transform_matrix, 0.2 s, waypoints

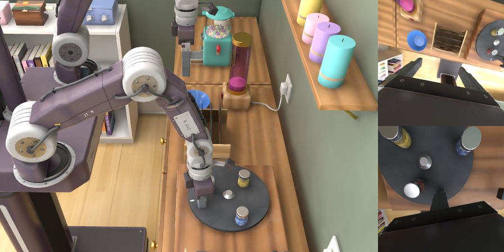R 450 -121 108, 6 1 -100, 21 -98 0, 0. L 398 249 357, 0 0 -100, 0 -100 0, 110. Camera 414 -832 1089, 0 73 -68, 100 1 1
right matrix: 0.975 0.213 0.058 0.450 0.213 -0.977 0.009 -0.121 0.059 0.004 -0.998 0.108; gripper: 0.000
left matrix: 1.000 -0.001 -0.002 0.398 -0.001 -1.000 0.000 0.249 -0.002 0.000 -1.000 0.357; gripper: 0.110

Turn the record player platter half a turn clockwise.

right matrix: 0.975 0.215 0.053 0.440 0.214 -0.977 0.012 -0.087 0.054 0.000 -0.999 0.105
left matrix: 1.000 -0.001 -0.001 0.398 -0.001 -1.000 0.000 0.249 -0.001 0.000 -1.000 0.357
